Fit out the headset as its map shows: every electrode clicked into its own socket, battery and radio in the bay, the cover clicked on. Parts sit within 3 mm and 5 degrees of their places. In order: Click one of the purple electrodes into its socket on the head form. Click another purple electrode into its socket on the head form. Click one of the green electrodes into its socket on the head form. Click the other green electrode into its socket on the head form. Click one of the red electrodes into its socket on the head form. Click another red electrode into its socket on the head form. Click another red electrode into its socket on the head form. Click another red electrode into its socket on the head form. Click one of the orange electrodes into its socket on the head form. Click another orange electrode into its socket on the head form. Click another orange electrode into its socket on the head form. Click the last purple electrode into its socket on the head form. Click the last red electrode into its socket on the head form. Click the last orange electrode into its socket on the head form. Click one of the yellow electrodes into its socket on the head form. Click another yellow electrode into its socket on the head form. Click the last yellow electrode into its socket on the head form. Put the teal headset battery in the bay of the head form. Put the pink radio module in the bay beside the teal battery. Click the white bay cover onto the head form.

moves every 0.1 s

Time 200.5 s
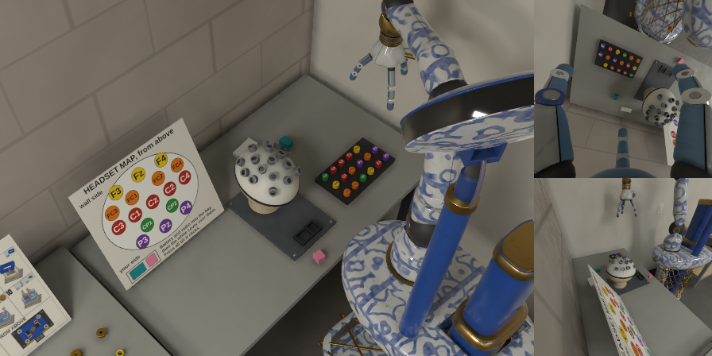C553 R578787554500600500420500440142t500418647i571541647m429541647e596726475

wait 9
R500501500
R502507502t500506500i495497500m505497500
R504515504t500512500i490494500m510494500
R507528507t500511500i490494500m510494500
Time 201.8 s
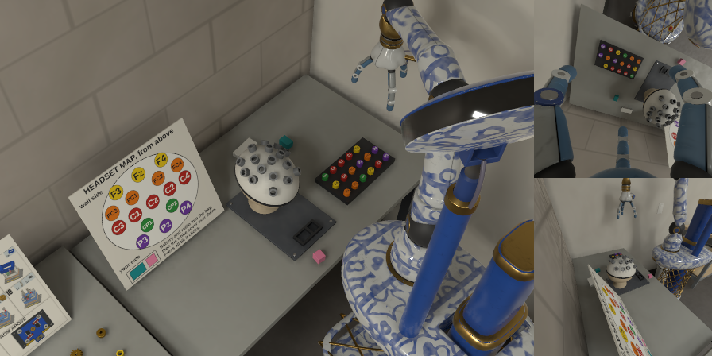C553 R579790555500600500420500440134t500425647i565538647m435538647e596726476

R509540508t500509499i491495499m509495499
R510547510500501500500t500506500i491495500m509495500
R510550510t500505500i490495500m510495500
R511551510t500506500i490494500m510494500
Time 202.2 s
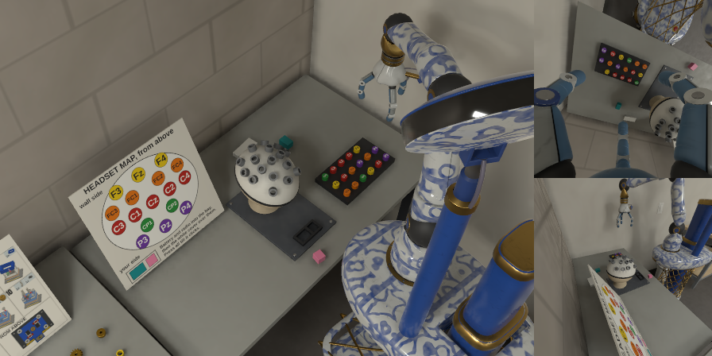C553 R583810559500600499420499440109t500435647i553531647m447531647e597728482

R511551510t500507500i490494500m510494500
R511551510501501500500t500508500i490494500m510494500
R511551511t500508500i490494500m510494500
R511551511t500508500i490494500m510494500
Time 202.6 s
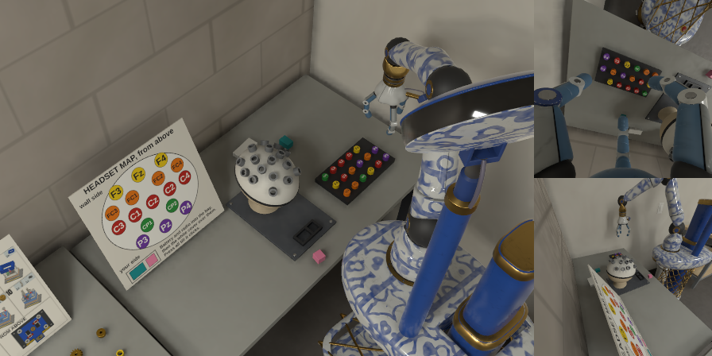C553 R588833564500600499419499441084t500444647i541524647m459524647e598733493

R511551511t500508500i490494500m510494500
R512551511t500508500i489494500m511494500
R512551512t500511500i489494500m511494500
R512550512t500512500i489494500m511494500
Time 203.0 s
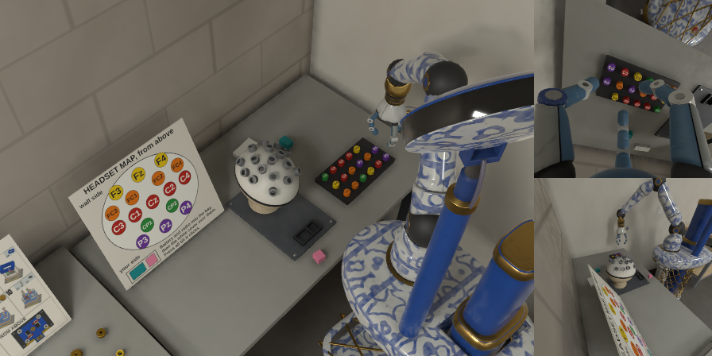C553 R593855569500600499419499441058t500455647i528516647m472516647e601742507

R511549511501501500500t500512500i490494500m510494500
R510544510t500512500i495497500m505497500
R508537508t500513500i497498500m503498500
R504526505t500504500i497498499m503498499
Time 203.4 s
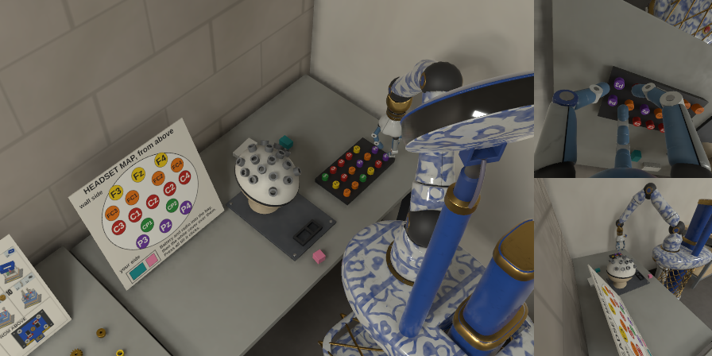C553 R598875573499600499419499442034t500471647i520512647m480512647e603753519

R502516501t500507497i488493495m512493495
R501507500t500503500i499500500m501500500
R500502500t500505499i496498499m504498499
Rt500511497i490494495m510494495
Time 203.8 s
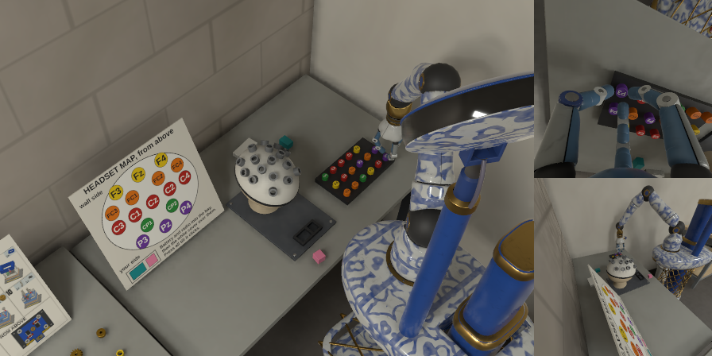C553 R598879573500600499419499442022t500477646i514509645m486508645e603756521

Rt500501501i504502501m496502501
hold
hold
R499505502501500499500
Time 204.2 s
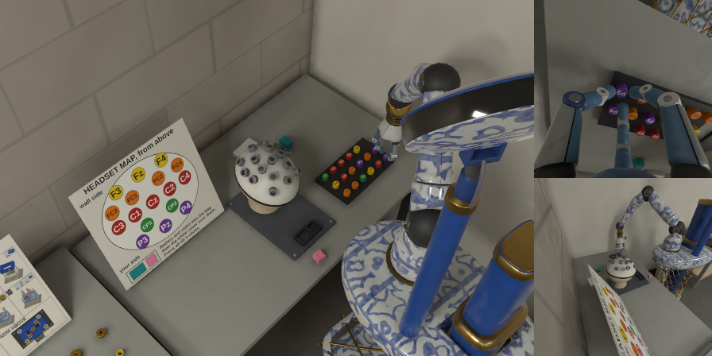C553 R598879573500600500419499442025t500479647i517510646m483510646e603756521

R498511503
R497514502
R499512501
R500507500
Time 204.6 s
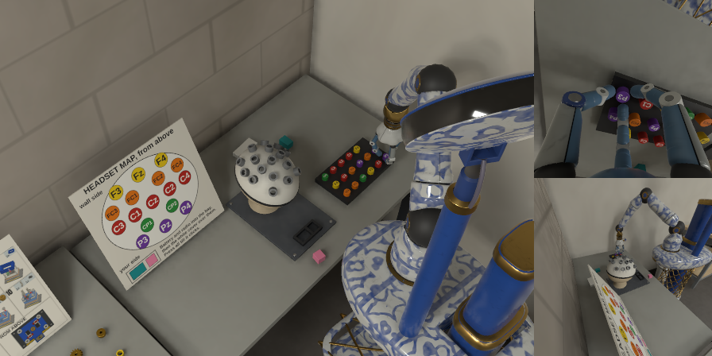C553 R597885574500600500419501442027t500478647i518511646m482511646e602759523

hold
R500500500
hold
Rt500504500i498499500m502499500
R500500500500501500500t500506500i496498500m504498500
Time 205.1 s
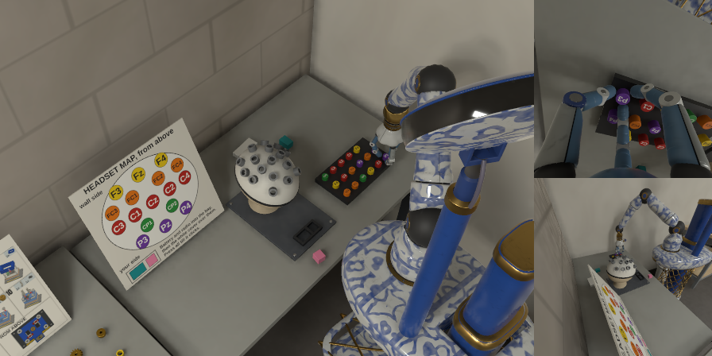C553 R597885574500600500418501442024t500481647i518510646m482510646e602759524

Rt500506500
R500500500500501500500t500505500i496498500m504498500
R500499500500502500500t500501499i496497500m504498500
R500499500500502500500t500507497i493496497m507496497
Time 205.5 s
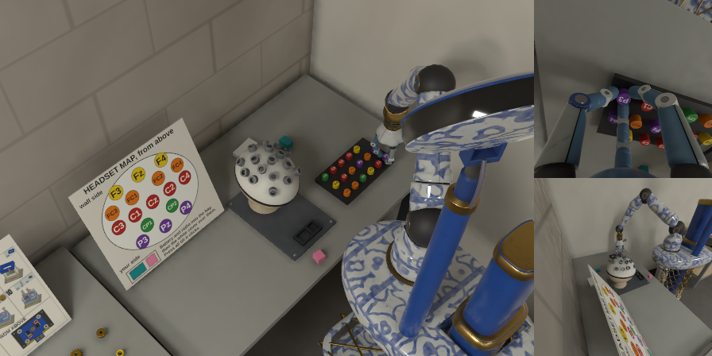C553 R597885574500600500417501444018t500484647i515509647m485509647e602759524

R500499500t500517491i481489488m519489488
R500493500500501500500t500525485i472484478m528484478
R500484499t500522487i474485481m525485481
R497472497501500500500t500520488i476486482m524486483
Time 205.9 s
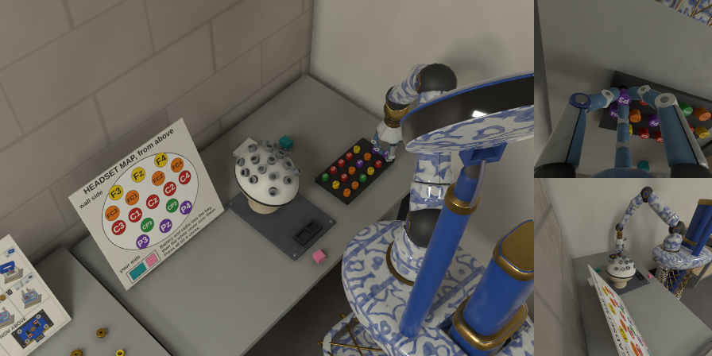C553 R597880574501600501416501445014t500486646i514508646m487508646e602757522

R491464495503499500500i475485482
R480463488504499500500t500521488
R469466480506498499500i474485481m525485482
R464470474507498499500
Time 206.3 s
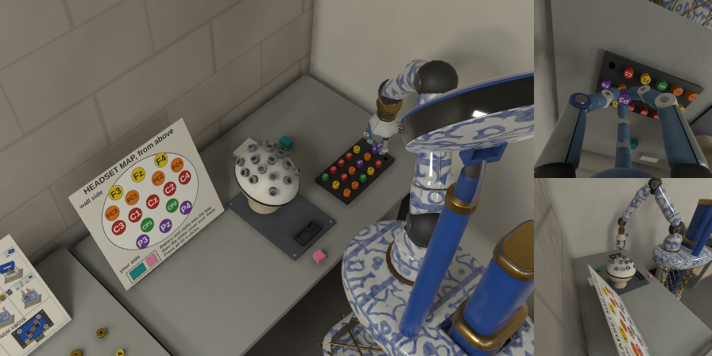C553 R587865568502600509418507443014t500486646i514508646m487508646e597744510

R462473469508498499500
R463476467509498499500
R463479465509497500500
R464481463509497500500
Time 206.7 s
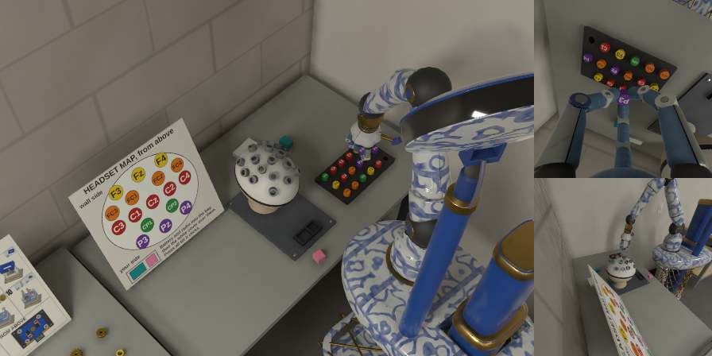C553 R571855553502597524420516442014t500486646i514508646m487508646e588733492

R465482462510497499500
R465483460511497499500
R465484460511497499500
R465486459511497498500
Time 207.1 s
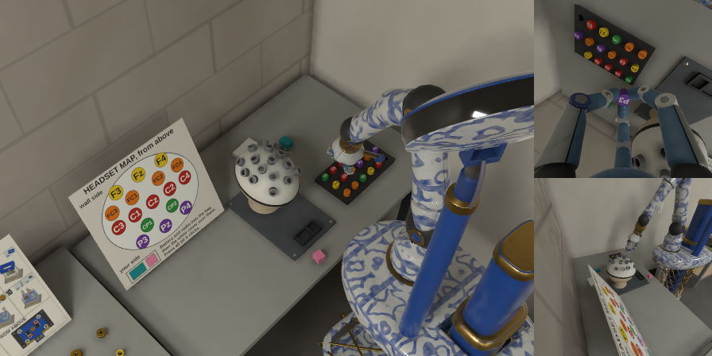C553 R555847537503591541423528442014t500486646i514508646m487508646e582726472

R465488458512497498500
R465490459513497499500
R465490461513496499500
R465492462513496499500
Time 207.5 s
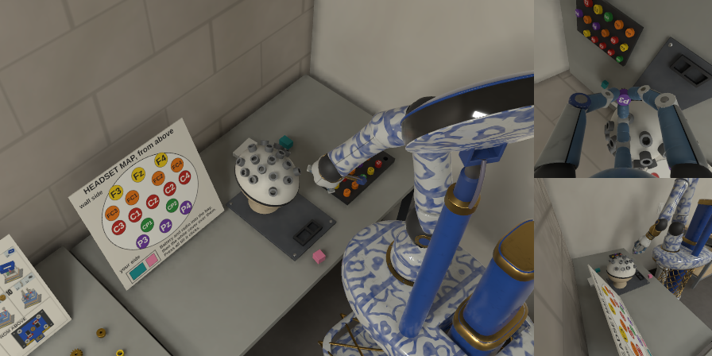C553 R540842520502581559427541445014t500486646i514508646m487508646e582725462

R463494462514497499500
R461495463514497499500
R459497466514496498500
R457501470514496498500
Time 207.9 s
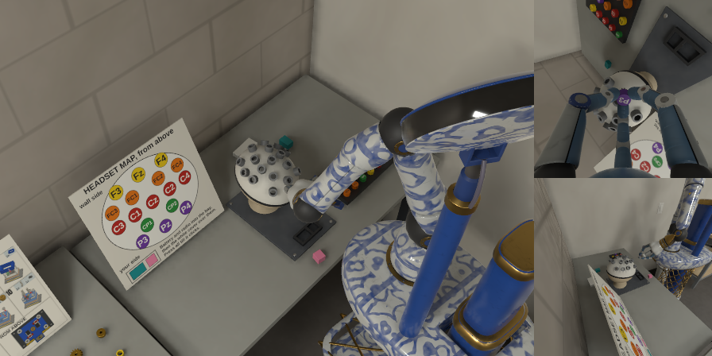C553 R522839504500566575431554452014t500486646i514508646m487508646e568728458

R457504475515496499500
R461507485514496499500
R468509494512497499500
R481509503508498499500
